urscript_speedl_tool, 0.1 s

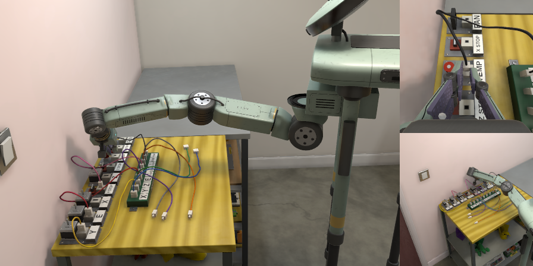R -370 685 1386, 1 74 67, 100 0 -1, 12. Base. Camera 754, -2 42 91, 100 5 0

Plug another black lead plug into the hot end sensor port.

speedl(in_tool([0.000, 0.000, 0.000, 0.00, 0.00, 0.00]), a=5)
rq_move(255)
set_base([0.000, 0.000, 0.00])
